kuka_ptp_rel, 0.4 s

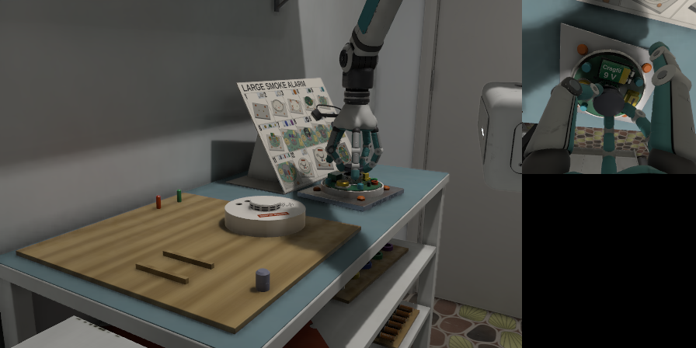R joints 53 50 88 0 42 94, 420 -476 74, 0 0 -100, -84 -54 0, 43, tips 0 -28 146, 90 -29 145, 17 24 146, -18 25 146, -91 -30 145. Torso joints 753. Base. Camera 187 655 326, 38 -90 -23, -92 -39 0

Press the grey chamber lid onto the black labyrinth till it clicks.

PTP_REL {A1 -0.11, A2 -0.16, A3 0.28, A4 0.00, A5 -0.10, A6 0.11}
GRIP(28.2)
